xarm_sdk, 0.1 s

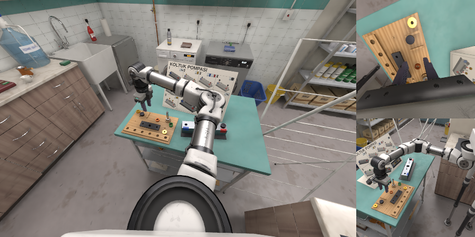R 766 199 980, -1 0 -100, 94 -34 -1, 40. Camera 248 2 1467, 66 1 -75, 2 -100 0
arm.set_servo_cartesian([765.7, 198.6, 980.5, -179.5, 0.0, 69.8])
arm.set_gripper_position(306)

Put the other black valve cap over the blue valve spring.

arm.set_servo_cartesian([774.7, 236.8, 957.5, -180.0, -0.1, 88.3])
